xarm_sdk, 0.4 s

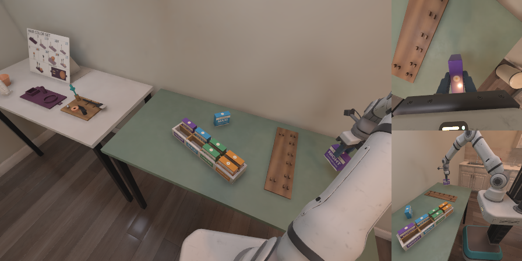R 530 -355 963, 1 0 -100, 33 -94 0, 29. Base. Camera 2 162 1588, 67 10 -74, 15 -99 0
arm.set_servo_cartesian([530.3, -355.1, 962.7, 179.7, -0.3, 19.6])
arm.set_gripper_position(227)
base.move(0.0, 0.0, 0.0)

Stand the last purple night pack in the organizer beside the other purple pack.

arm.set_servo_cartesian([545.6, -252.7, 982.4, 179.9, -0.4, 24.7])
arm.set_gripper_position(216)
